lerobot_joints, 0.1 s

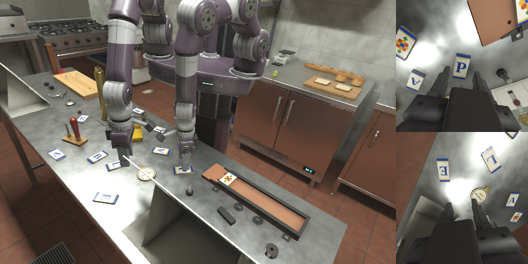R joints -15 44 26 81 0 29 80, 479 -76 141, -1 0 -100, -90 -43 1, 43. L joints -27 40 46 95 42 -1 109, 322 58 53, 0 1 -100, 83 56 0, 54. Torso joints 908. Base. Camera 943 322 639, -79 -27 -55, -37 93 6
{"right_j1.pos": -15.2, "right_j2.pos": 44.4, "right_j3.pos": 25.7, "right_j4.pos": 80.9, "right_j5.pos": 0.0, "right_j6.pos": 29.4, "right_j7.pos": 79.6, "right_grip.pos": 46, "left_j1.pos": -27.1, "left_j2.pos": 39.9, "left_j3.pos": 46.4, "left_j4.pos": 94.6, "left_j5.pos": 42.2, "left_j6.pos": -0.7, "left_j7.pos": 108.9, "left_grip.pos": 57, "t1.pos": 907.6, "forward.pos": 0.0, "left.pos": 0.0, "turn_left.pos": 0.0}

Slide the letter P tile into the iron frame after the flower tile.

{"right_j1.pos": -15.2, "right_j2.pos": 44.4, "right_j3.pos": 25.7, "right_j4.pos": 80.9, "right_j5.pos": 0.0, "right_j6.pos": 29.4, "right_j7.pos": 79.6, "right_grip.pos": 46, "left_j1.pos": -27.6, "left_j2.pos": 42.5, "left_j3.pos": 50.6, "left_j4.pos": 87.7, "left_j5.pos": 42.4, "left_j6.pos": -0.7, "left_j7.pos": 109.2, "left_grip.pos": 57, "t1.pos": 907.6, "forward.pos": -0.2, "left.pos": 0.1, "turn_left.pos": 0.0}
